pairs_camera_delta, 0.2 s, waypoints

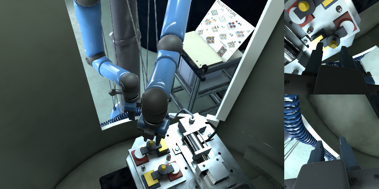R -46 94 1057, 2 64 77, -12 76 -63, 34. L 37 159 792, 0 63 78, -93 -29 24, 35. Base. Camera 1252, 0 -63 -78

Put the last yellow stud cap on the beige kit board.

R: position x=+1 y=+0 z=+0 rotation rx=+0.0 ry=+0.4 rz=+0.5 | L: position x=-3 y=+17 z=+38 rotation rx=-0.3 ry=+0.1 rz=+0.0 | base forward=+0 left=+0 turn_left=+0.0
